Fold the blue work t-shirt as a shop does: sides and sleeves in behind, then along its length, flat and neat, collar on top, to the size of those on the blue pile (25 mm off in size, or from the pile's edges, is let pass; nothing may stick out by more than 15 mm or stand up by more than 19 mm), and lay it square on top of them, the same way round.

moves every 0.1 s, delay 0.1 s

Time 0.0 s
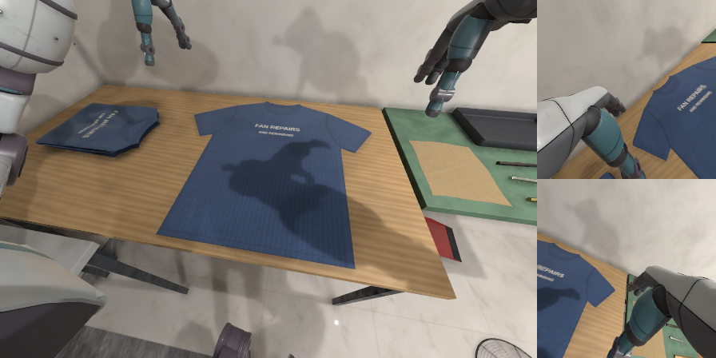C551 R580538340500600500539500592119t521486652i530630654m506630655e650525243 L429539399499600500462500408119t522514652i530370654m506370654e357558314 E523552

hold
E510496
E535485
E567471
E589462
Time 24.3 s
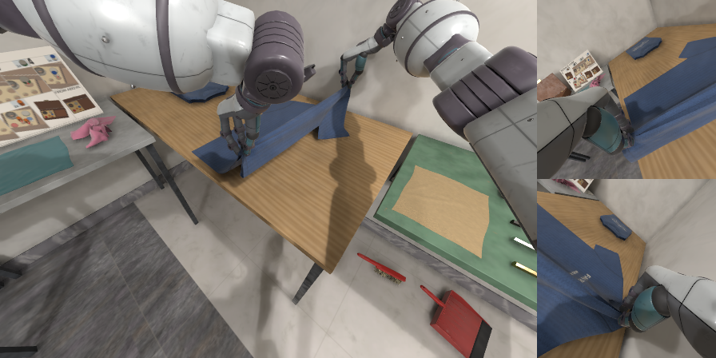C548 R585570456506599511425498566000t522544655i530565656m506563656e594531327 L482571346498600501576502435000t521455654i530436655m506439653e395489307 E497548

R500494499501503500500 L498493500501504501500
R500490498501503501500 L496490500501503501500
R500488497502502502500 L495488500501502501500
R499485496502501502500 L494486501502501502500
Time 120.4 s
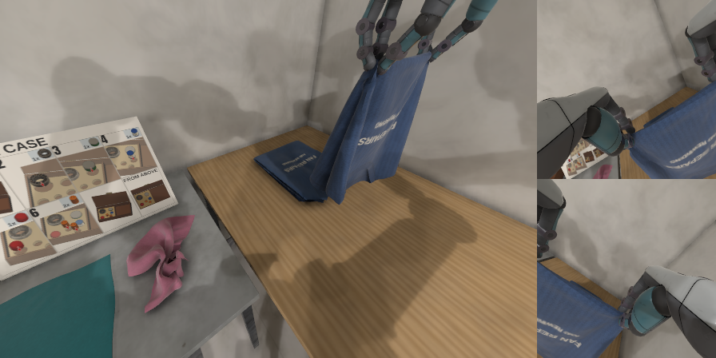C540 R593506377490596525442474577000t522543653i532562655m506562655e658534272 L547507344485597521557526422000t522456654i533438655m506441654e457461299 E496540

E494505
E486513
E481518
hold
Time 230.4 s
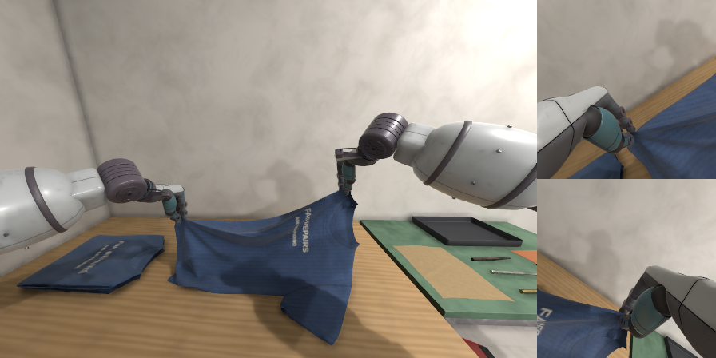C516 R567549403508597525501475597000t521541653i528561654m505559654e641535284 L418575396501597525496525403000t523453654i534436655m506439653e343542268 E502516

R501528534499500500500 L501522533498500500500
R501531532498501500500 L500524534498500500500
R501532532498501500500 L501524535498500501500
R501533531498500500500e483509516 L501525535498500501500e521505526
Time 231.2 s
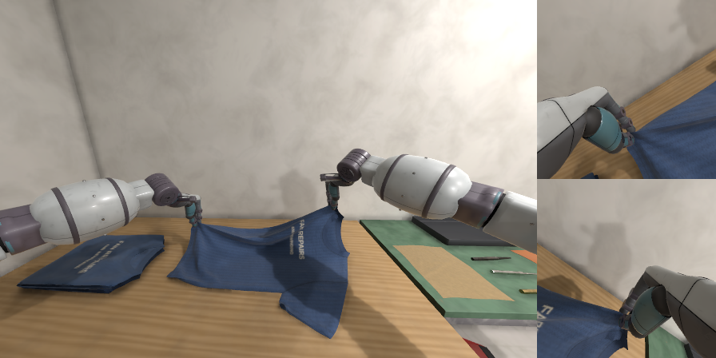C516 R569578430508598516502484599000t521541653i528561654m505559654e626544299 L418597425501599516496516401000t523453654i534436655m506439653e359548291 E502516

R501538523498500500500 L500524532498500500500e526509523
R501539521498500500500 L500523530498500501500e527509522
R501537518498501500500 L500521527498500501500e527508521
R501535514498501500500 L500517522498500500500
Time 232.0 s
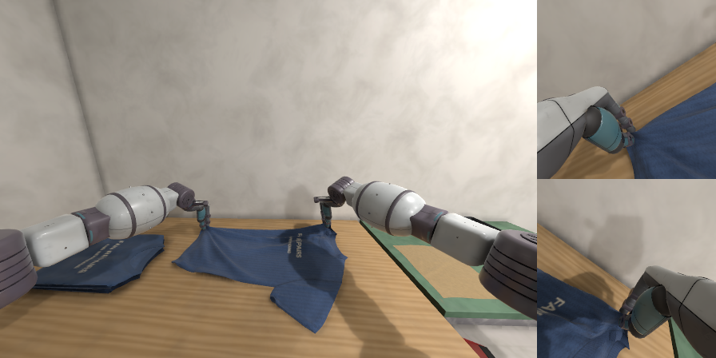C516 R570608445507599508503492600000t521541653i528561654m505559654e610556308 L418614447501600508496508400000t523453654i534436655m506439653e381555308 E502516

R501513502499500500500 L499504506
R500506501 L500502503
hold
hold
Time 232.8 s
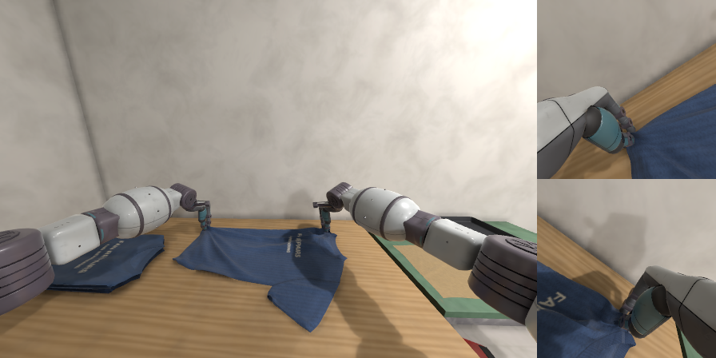C516 R570614446507600506503493600000t521541653i528561654m505559654e608559310 L418616450501600507497507400000t523453654i534436655m506439653e384556310 E502516

E500545
E500571
E500581
E500567
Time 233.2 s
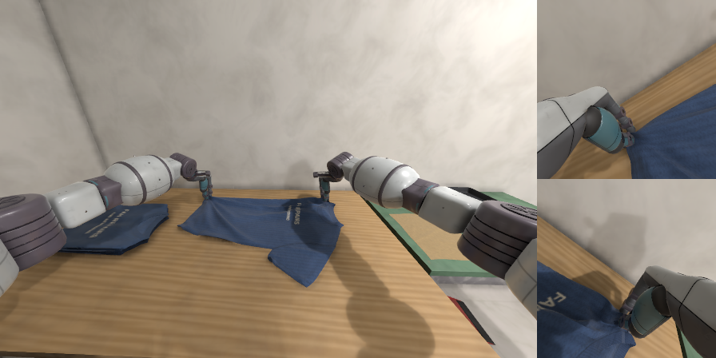C527 R570609447507600506503493600000t521541653i528561654m505559654e608554310 L419611451501600507497507400000t523453654i534436655m506439653e385551311 E502527

hold
hold
hold
hold
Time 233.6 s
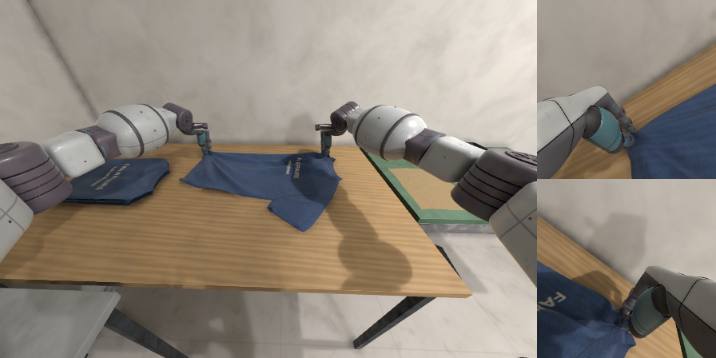C537 R571605449507600506503493600000t521541653i528561654m505559654e608550312 L419607453501600507497507400000t523453654i534436655m506439653e385547313 E502538

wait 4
Rt503527490i500483492m501495496 Lt502472488i495518492m500505497
Rt501512496i501500499m501507500 Lt500489495i497505497m500493500
Rt500494500i501519502m500520501 Lt499510499i498486500m500479502
Rt499486501i499524501m500526502 Lt500519500i499478500m500474502
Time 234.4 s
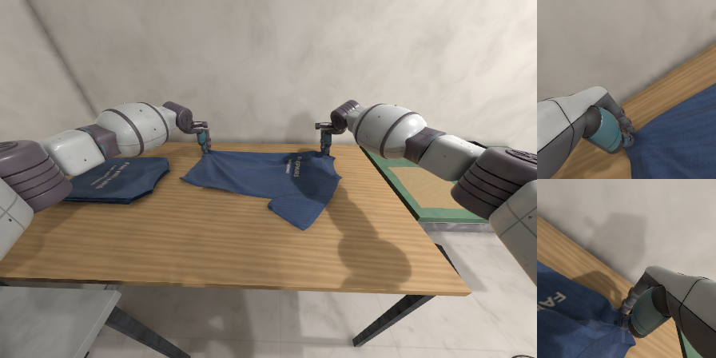C538 R571605449507600506503493600000t522542653i531561654m505560653e608550312 L419607453501600507497507400000t521453653i531435655m506438653e385547313 E502538

Rt499482501i499523500m500520500 Lt501522501i498476500m500479501
Rt500489501i499515499m500513500 Lt500514501i498485500m500490500
Rt500496500i500506499 Lt500505500
Li500500499
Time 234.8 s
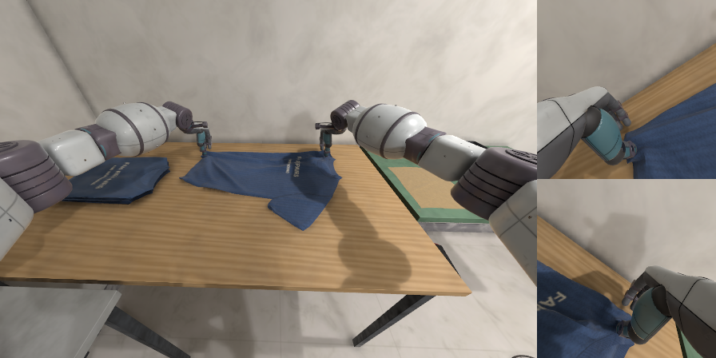C538 R571605449507600506503493600038t521528653i530586655m506586654e608550312 L419607453501600507497507400040t521472653i530412655m506412654e385547313 E502538

Lt500499500i501501500
hold
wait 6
R500498500 L500499500
R500492500 L500496500
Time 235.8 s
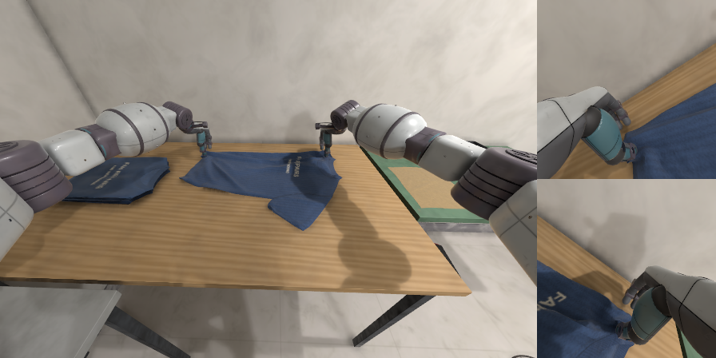C538 R571605449507600506503493600040t521527653i530588654m506589654e608550312 L419607453501600507497507400040t521472653i530412655m506412654e385547313 E502538

R500485499e501490502 L499491500499500500500
R500480498499500500500e501486501 L498487499
R499476494499501500500 L498483498499500500500
R499476489499502500500 L498481497499501500500
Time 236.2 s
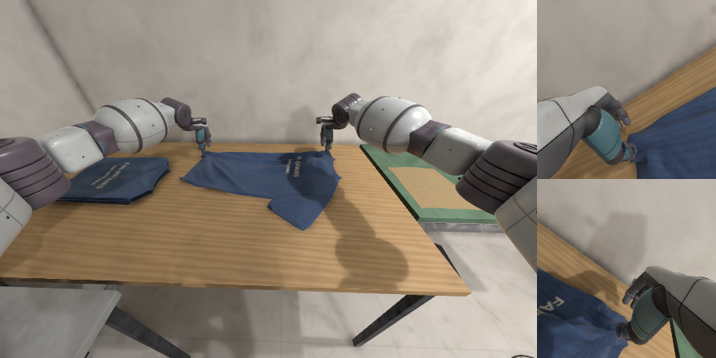C538 R571598448507600506503494600040t521527653i530588654m506589654e608546312 L418603452500600506497506400040t521472653i530412655m506412654e385545313 E502538

R499475482499502500500 L497480496
R499477474498502500500 L495480494499501500500
R497480468498502500500 L494480491499502500500
R497484464499502500500e527490483 L493481489499502500500e488488493
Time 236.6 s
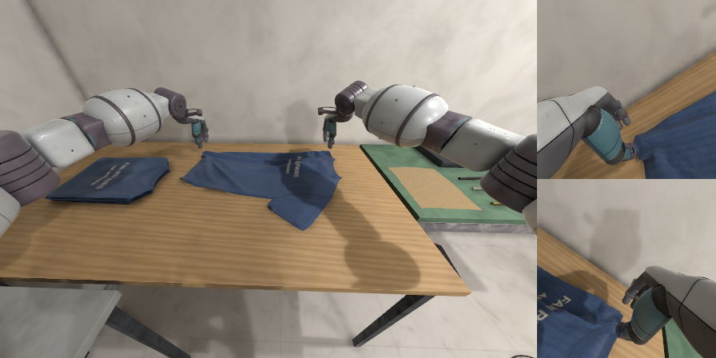C538 R570588439507600504507495600040t521527653i530588654m506589654e615542309 L417594450501600505495505400040t521472653i530412655m506412654e382542312 E502538

R498489463499502500500 L492484488499502500500
R498494465498502500500 L493488486499502500500
R497499467498502501500 L494493486499503500500
R497501467498502501500 L494497486499503500500
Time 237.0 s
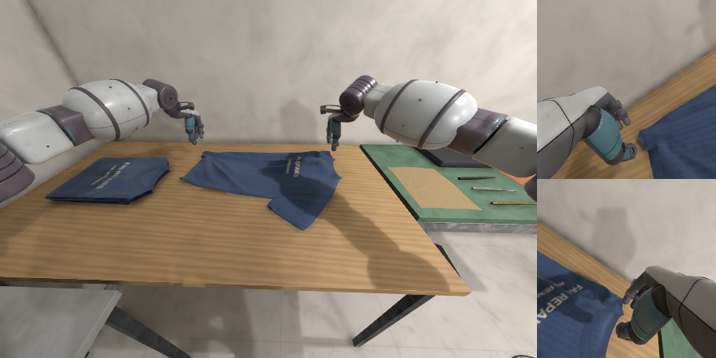C538 R569584424508600504510496599040t521527653i530588654m506589654e626539301 L414588445500600504492504400040t521472653i530412655m506412654e376538309 E502538

R497503466498502500500e518498484 L494500485498502500500
R497503466498502500500e517497484 L494500483498502500500
R498504465497502500500e515499486 L494501482499502500500
R497506464497502501500e516501484 L494501481499502500500
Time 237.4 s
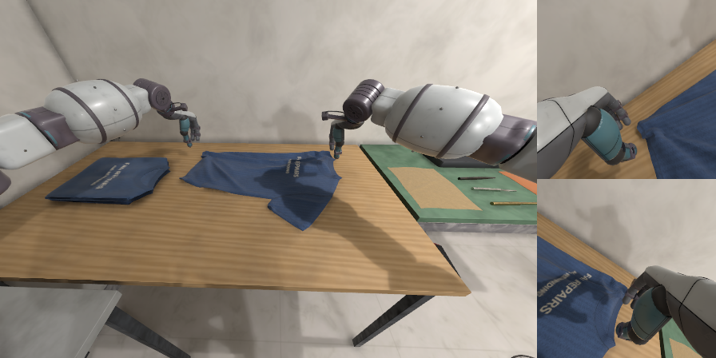C538 R568585409507600502513497599040t521527653i530588654m506589654e634539294 L411588438500600502488502401040t521472653i530412655m506412654e370538304 E502538

R497507467 L494502482498502500500
R498507471498501500500 L496501484498502500500
R498508476498502500500 L497503486499502500500
R499506483 L497502490
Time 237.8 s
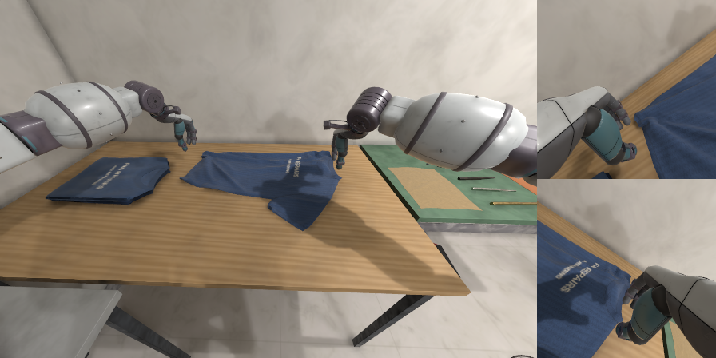C538 R567588395507600500515499599040t521527653i530588654m506589654e640540288 L409589430500600501485501401040t521472653i530412655m506412654e364538298 E502538

R499504489 L498501493499501500500
hold
hold
hold
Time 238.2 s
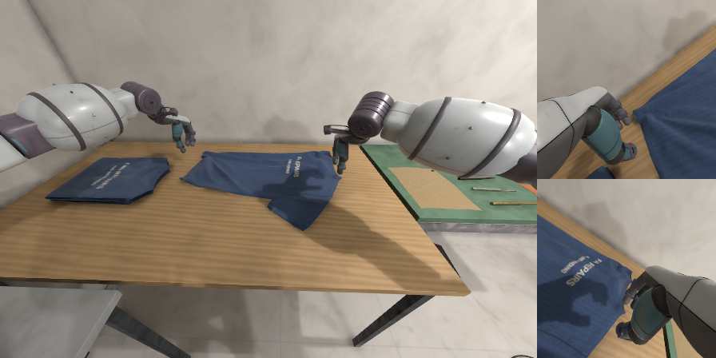C538 R566589391507600499516500599040t521527653i530588654m506589654e642541285 L408589427500600500484500401040t521472653i530412655m506412654e361539296 E502538

hold
R499503500 L502503499
R498507500 L506507498
R497512501500499500500 L510512497
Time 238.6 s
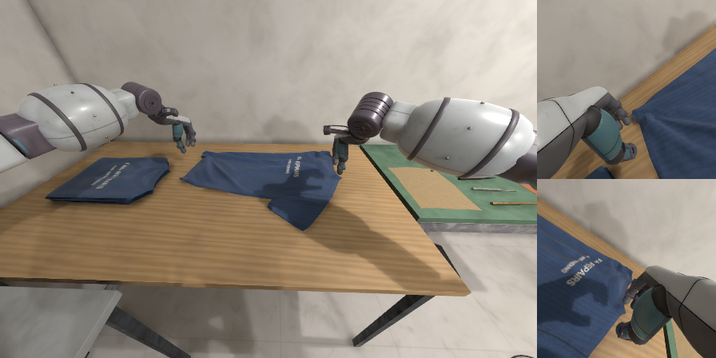C538 R566590391507600499516500599040t521527653i530588654m506589654e642542286 L409590427500600500484500401040t521472653i530412655m506412654e362539296 E502538

R496516501500498500500e499503501 L513515497500501500500
R496517501 L512518497
R496516500500499500500 L510518498e501504501
R497518500500499500500 L509518498500501499500e501503501
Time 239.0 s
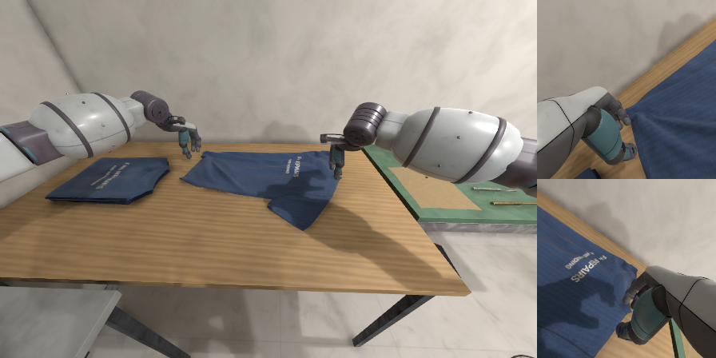C538 R564596391507600499514500599040t521527653i530588654m506589654e642543286 L414597426500600500483500401040t521472653i530412655m506412654e362541296 E502538

R498518500500499500500 L508518498
R499518500500499500500 L506519499
R499519500 L504521499
R499515500 L502517499
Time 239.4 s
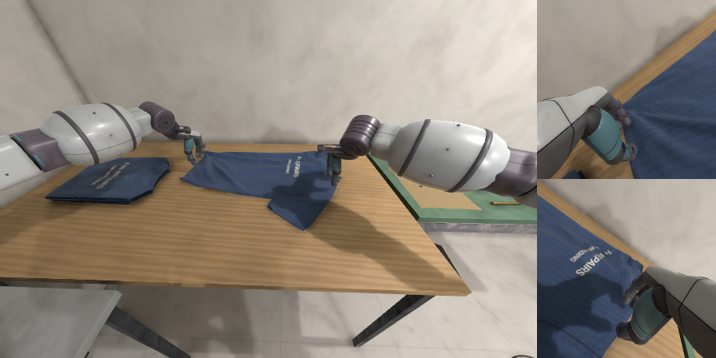C538 R564604391507600499513500599040t521527653i530588654m506589654e641547286 L417605425500600500482500402040t521472653i530412655m506412654e362543297 E502538

R500511500 L501512500
R500505500
L500502500
hold
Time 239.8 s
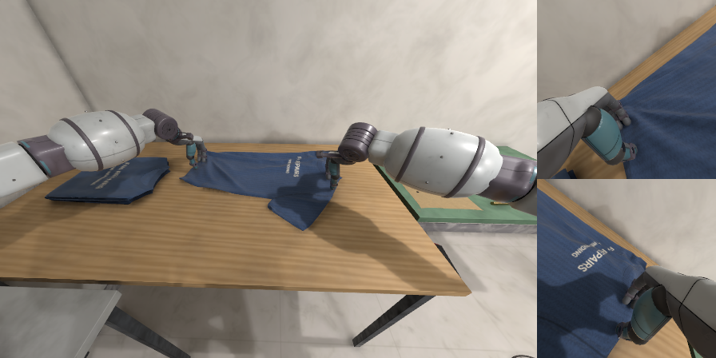C538 R563608391507600499513500599040t521527653i530588654m506589654e641549286 L418609425500600500482500402040t521472653i530412655m506412654e363546297 E502538

hold
R500503500 L500503500
R500506500 L500505500
R500506500e501500499 L500506500
R500505500e500499500 L500505500
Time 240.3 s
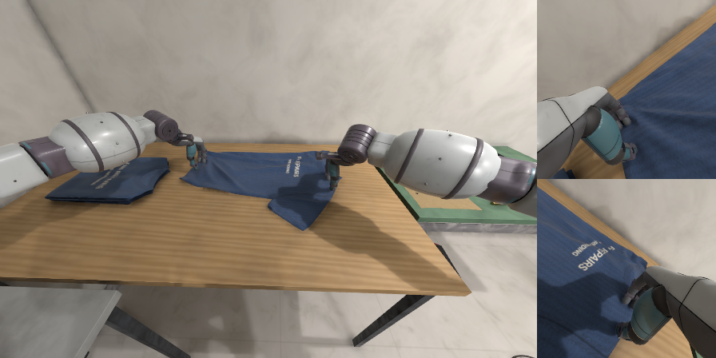C538 R563610392507600499513500599040t521527653i530588654m506589654e641550286 L418610425500600500482500402040t521472653i530412655m506412654e363547297 E502538

Re501500499
Li499499500
R500504500
hold
Rt500501500
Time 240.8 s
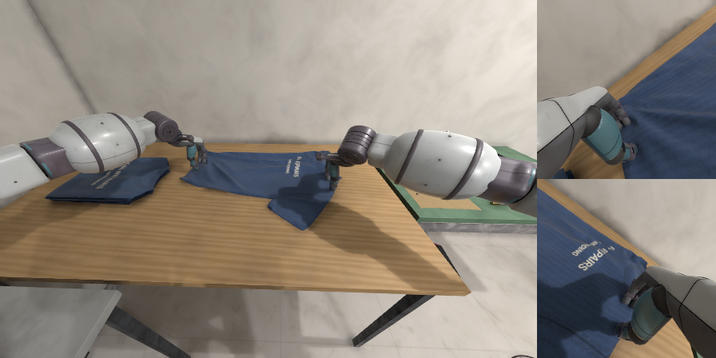C538 R563610392507600500513499599040t521527653i530588654m506589654e641549286 L418611425501600501482501402040t521472653i529412655m506412654e363547297 E502538

Rt500504500m500498500 Lt500498500i500502500m500502500
Rt500507500i500496500m500495500 L499505500t500494500i500505500m500505500
R500505500t500506500
Rt500505500m500495500 Lt500495500i500505500m500505500
Rt500504500i500496500m500495500 Lt500495500i501505500m500505500
Rt500504500m500495500 L500505500i501505500m500505500
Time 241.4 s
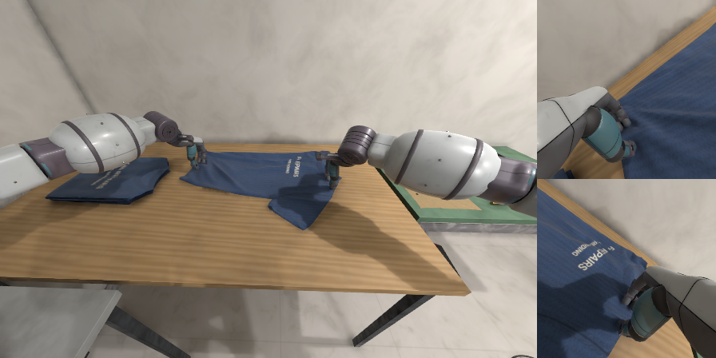C538 R563610392507600500513499599031t522533653i530586654m506584654e641550286 L418611425501600501482501402030t522467653i529415655m506416654e363547297 E502538

Rt500504500i500496500m500495500 Lt500495500i500506500m500505500
Rt500505500i500496500m500495500 Lt500495500i500506500m500505500
Rt500505500i500496500m500495500 Lt500495500i500506500m500505500
Rt500505500i500496500m500495500 Lt500495500i500507500m500505500
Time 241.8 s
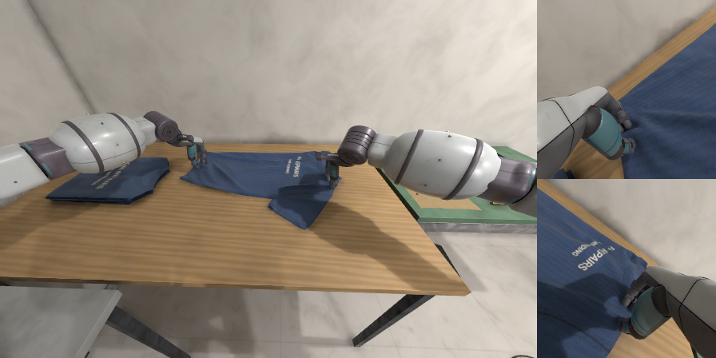C538 R563610392507600500513499599022t522537654i530583654m506578655e641550286 L418611426501600501482501402020t522462654i530420655m506423655e363547297 E502538

Rt500505500i500496500m500495500 Lt500495500i500507500m500505500
Rt500505500i500496500m500495500 Lt500495500i500507500m500505500
Rt500505500i500495500m500495500 Lt499494500i500508499m500505500
Rt500506500i500495500m500494500 Lt499494500i500503499m500506500
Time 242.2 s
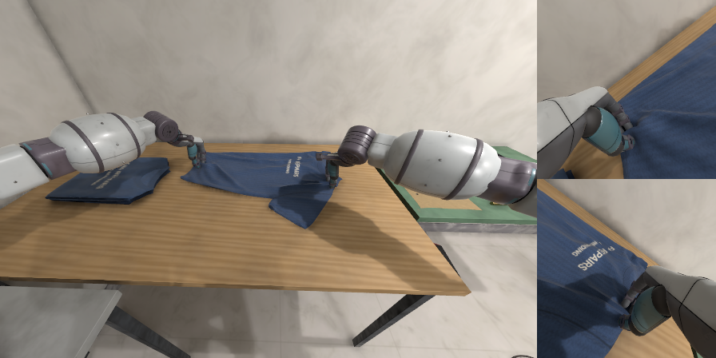C538 R563610392507600500513499599012t522543654i530579655m506572655e641550286 L418610426501600501482501402008t522456654i530427656m506428655e363547297 E502538

Rt500506500i500495500m500494500 Lt500494499m500506499
Rt500506500i500495500m500494500 Lt500492499m500506499
Rt500506499i500495500m500494499 Lt500491499m500506500
Rt500508499i500494500m500494499 Lt500497499m500506500
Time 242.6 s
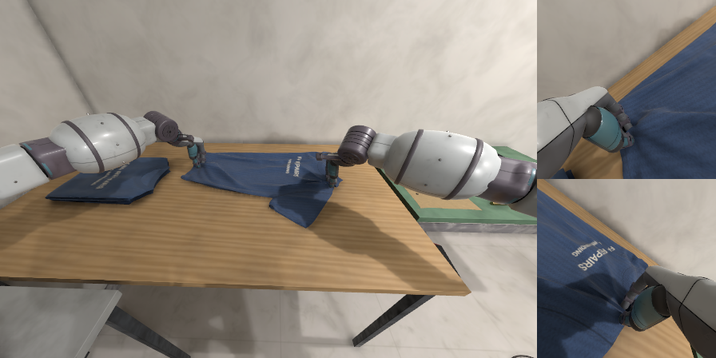C538 R563610392507600500513499599002t522548654i530575655m505566655e641549286 L418611425501600501482501402001t521453654i530428655m506434655e363547297 E502538

Rt500504499i500494500 Lt501486495i500509497m500505497
Rt500508497i500495498m501497498 Lt502474490i499517494m501509494
Rt501520493i500488495m501493496 Lt504465485i499522491m501511493
Rt503531488i499482492m501489495 Lt504466486m501511494
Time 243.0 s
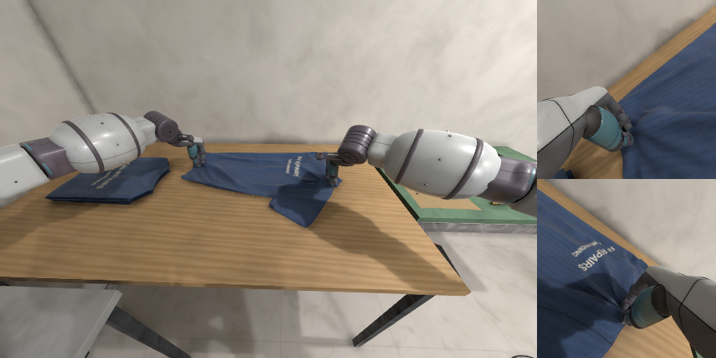C538 R563609392507600500513499599000t522549654i530571656m505563655e641549287 L418611425501600501482501402000t521452654i530430654m505435655e363547297 E502538

Rt503534486i499480492m501487494 Li499520492
Rt503532486
Rm502491495
hold
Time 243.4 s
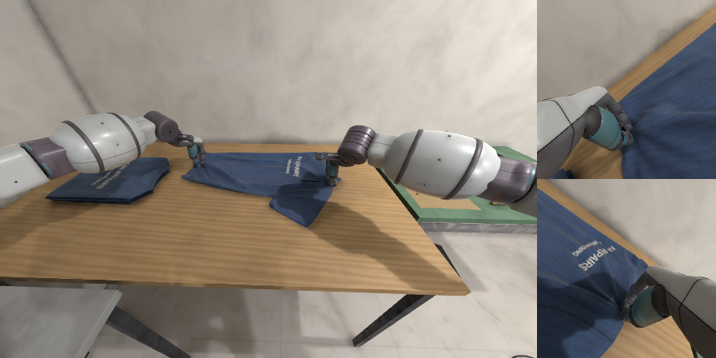C538 R563610392507600500513500599000t522553654i529571655m505557653e641549287 L418611425501600501482501402000t521451654i530430655m505435655e363547297 E502538

hold
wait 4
R500504500 L499505500
R500501500 L499501500
R500495500500500500500 L499495500
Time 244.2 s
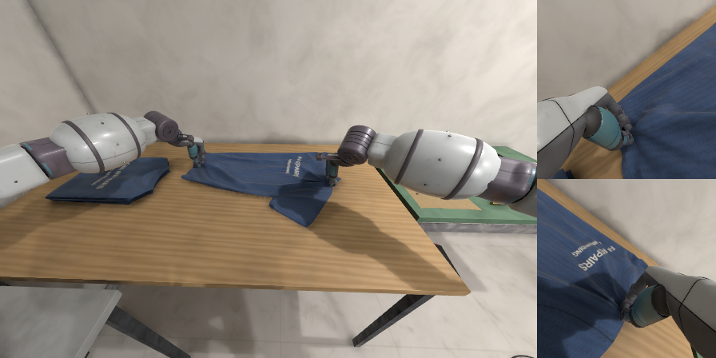C538 R563610392507600500513500599000t523553654i529571655m507558653e641549286 L418611425501600501482501402000t521451654i529430655m505435655e363547297 E502538

R500488501501499500500 L499488499501499500500
R500482501 L499481499e496490497
R500477500501499500500 L498476498501499500500e496488497
R501474500 L499473497501499500500e496489497
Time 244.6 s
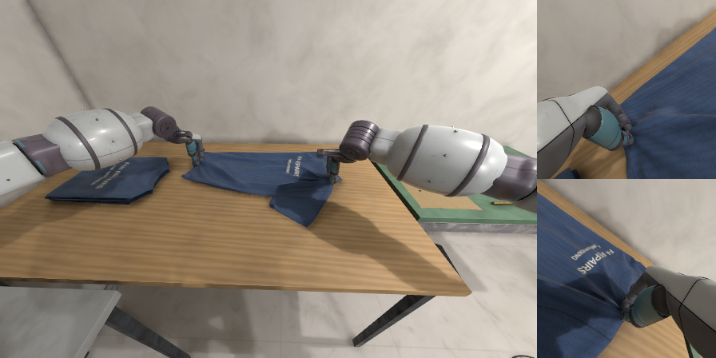C538 R563605391507600500512499599000t523553654i529571655m507558653e641548286 L417606425501600501483502401000t521451654i529430655m505435655e362544296 E502538

R501471500502499500500 L499470496502499500500e493488493
R500468500503499499500 L498467495503499500500
R500465499503499499500e503485498 L497463492503499499500
R500461499504499500500e503483497 L497460490504498499500
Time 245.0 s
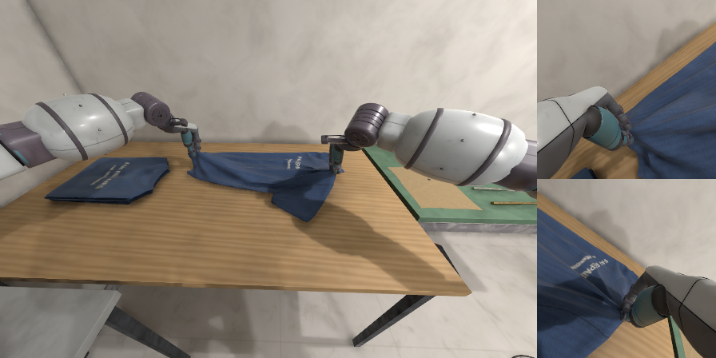C538 R563592392507600504510496599000t523553653i529571655m507558653e642543285 L417593423501600505485505401000t521451654i529430655m505435655e359539293 E502538

R500458499504499500500e504484496 L496459487504498500500
R500456498505499499500m500494496e503485497 L497457485505498500500
R500458498505498499500e504487496 L496458483505498499500
R500457498505498500500e503486496 L496457482504498499500
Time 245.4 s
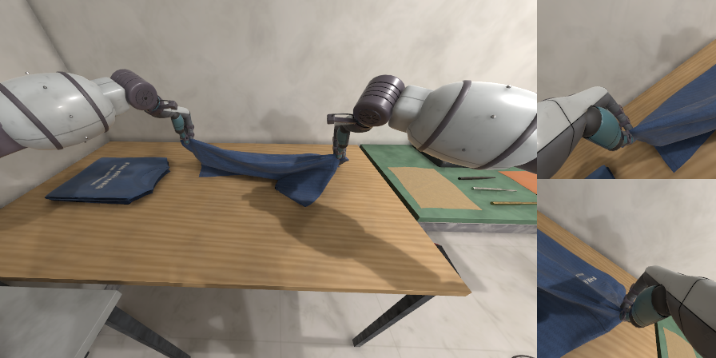C538 R564574391508599510509489599000t523553653i529571655m507557653e644536284 L415575418501599512488512401000t521451654i529430655m505435655e354534287 E502538

R500457497504499500500i500480492e503486496 L496458481504498499500
R501457497504499499500e501483497 L497458481504498499500
R500458496504499499500e501484497 L497458480504498500500
R500456495505499500500e502485496 L497457480504499500500
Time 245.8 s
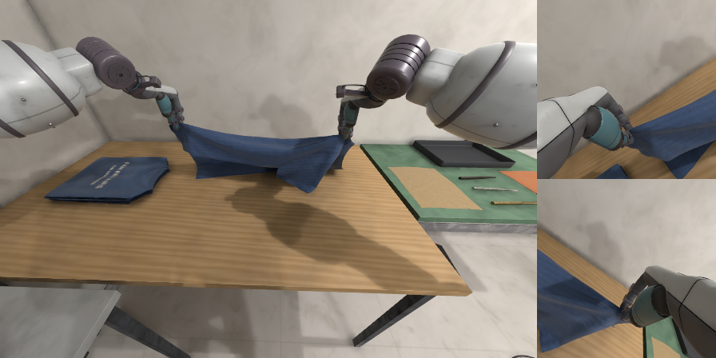C538 R564556390508598517506482598000t523555653i530571655m506556652e645530282 L414556410502598519491519402000t521451654i529430655m505435655e348529280 E502538

R500458491504499500500e503487495 L497460479504499500500
R500456489504499500500e502485495 L497458479504499499500
R499455487504499499500e503485495 L498456478504499499500
R500457485504499499500e503485493 L497458476503499500500
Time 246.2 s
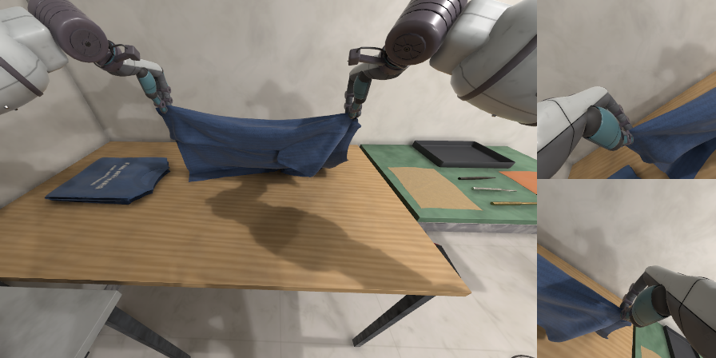C538 R564537387508597524504475597000t523555653i530570655m506556652e646524280 L413538402502597526493526404000t521450654i529430655m505435655e344525273 E502538

R500458484504499500500e503486493 L497460476503499500500
R500458483504499500500e503484492 L498459476504499500500
R500458482504499500500 L498459475504498500500
R499459480504499500500 L498460474504498500500
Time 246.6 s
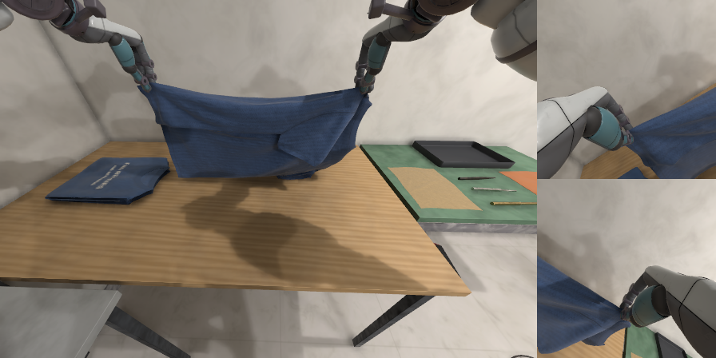C538 R564518380508595531503469595000t522556653i530571655m506556651e647517277 L411520391502595531495531405000t521450654i529430655m505435655e341521267 E502538

R499460480504499499500t503526488 L498461473503499500500
R499461480504499499500 L498461473503500499500
R499462478504500500500e501484492 L498462472503500499500
R499463476503500500500e501483491 L498462471503500500500e496490488
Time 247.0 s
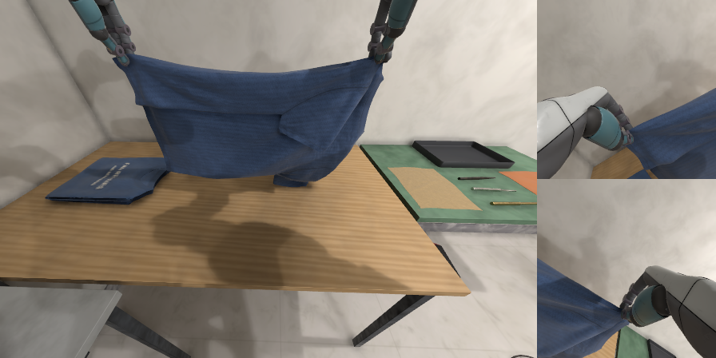C538 R563501372508593537501463593000t522557652i531571655m506555651e648512275 L411502380502593537497537407000t521450654i529430655m505435655e339518263 E502538

R499464475503500500500e501485492 L499464470503500500500e497489489
R499466474503500500500e501486493 L499465471503500500500e497491489
R499470475503500500500e501487492 L499470474503500500500
R499474477502500500500 L499473476503500500500
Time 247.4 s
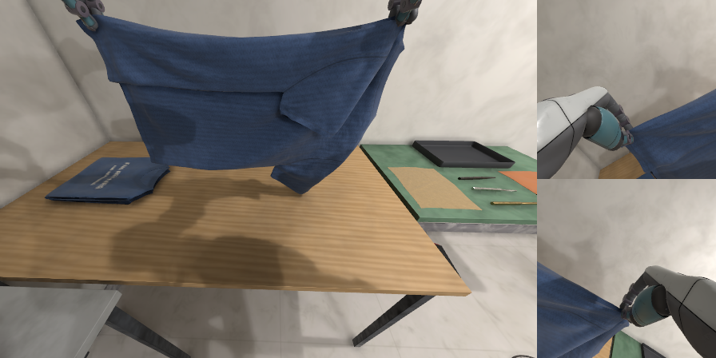C538 R563485361508591542501458591000t522557652i531571655m506555651e648505271 L410486367502591542497542409000t521450654i529430655m505435655e338514258 E502538

R499476480502500500500 L499477478502500500500e500502501
R499479482502499499500 L499480480501500500500e500501501
R499484484 L499484484501500500500
R500486486501500500500 L499484486501500500500
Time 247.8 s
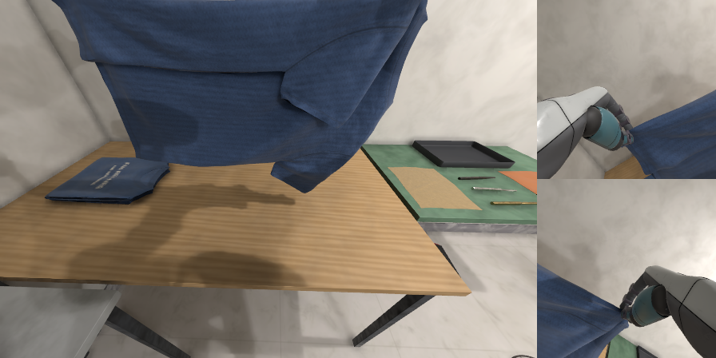C538 R562474352508589545500455589000t522557652i531571655m506555651e648500268 L410476358502589545497545411000t521450654i529430655m505435655e337513256 E502538

R500488488 L500488489501500500500
R500492492501500500500 L500492492501500500500
R500496496 L500496496e500501501
Le501501503
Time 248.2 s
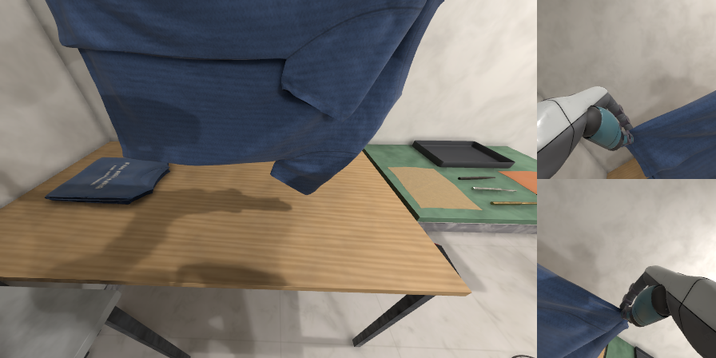C538 R562469347508588546500453588000t522557652i531571655m506555651e648498267 L409470353502588547497547412000t521450654i529430655m505435655e337511255 E502538

L500500500
hold
hold
hold
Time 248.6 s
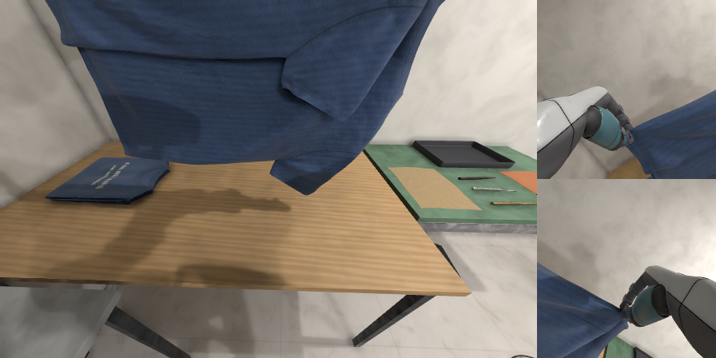C538 R562469346508588547500453588000t522557652i531571655m506555651e648498267 L410470352502588547497547412000t521450654i529430655m505435655e337512256 E502538

hold
hold
hold
hold
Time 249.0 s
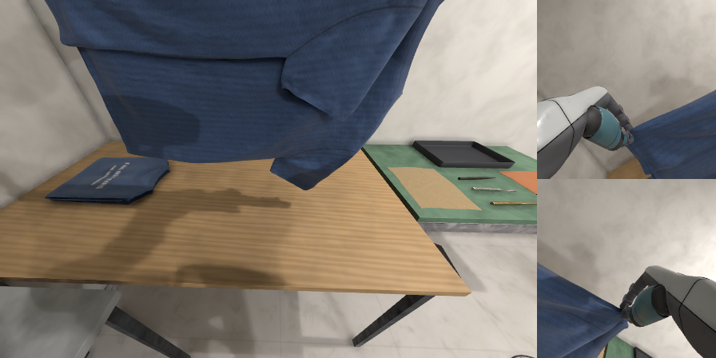C538 R562469346508588547500453588000t522557652i531571655m506555651e648498267 L409470352502588547497547412000t521450654i529430655m505435655e337512256 E502538

L500500500 E499493
E496475
E492456
E492450
